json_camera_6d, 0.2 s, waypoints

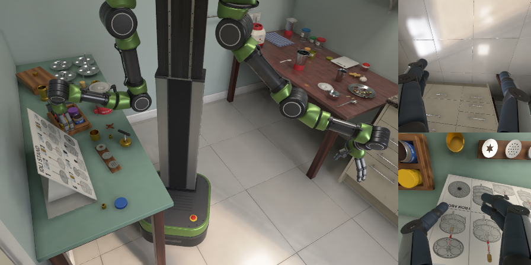R -629 -36 1258, -6 75 66, 71 50 -50, 60, tips 0 -39 145, 12 38 147, -12 38 147. L 683 161 1230, 7 79 61, -37 -54 75, 126, tips 0 75 145, 12 -74 147, -12 -74 147. Base. Camera 1012, 6 -75 -66
{"right": {"position": [-0.629, -0.036, 1.258], "rotation": [0.703, -0.435, 0.562, 0.708, 0.499, -0.500], "gripper": 0.060, "thumb": [0.000, -0.039, 0.145], "index": [0.012, 0.038, 0.147], "middle": [-0.012, 0.038, 0.147]}, "left": {"position": [0.683, 0.161, 1.230], "rotation": [-0.926, 0.275, -0.258, -0.372, -0.544, 0.752], "gripper": 0.126, "thumb": [0.000, 0.075, 0.145], "index": [0.012, -0.074, 0.147], "middle": [-0.012, -0.074, 0.147]}, "base": [0.000, 0.000, 0.000]}

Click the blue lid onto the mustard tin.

{"right": {"position": [-0.591, 0.002, 1.212], "rotation": [0.530, -0.533, 0.660, 0.846, 0.385, -0.368], "gripper": 0.060, "thumb": [0.000, -0.039, 0.145], "index": [0.012, 0.039, 0.147], "middle": [-0.012, 0.039, 0.147]}, "left": {"position": [0.683, 0.161, 1.230], "rotation": [-0.926, 0.275, -0.259, -0.372, -0.544, 0.752], "gripper": 0.126, "thumb": [0.000, 0.075, 0.145], "index": [0.012, -0.074, 0.147], "middle": [-0.012, -0.074, 0.147]}, "base": [0.000, 0.000, 0.000]}
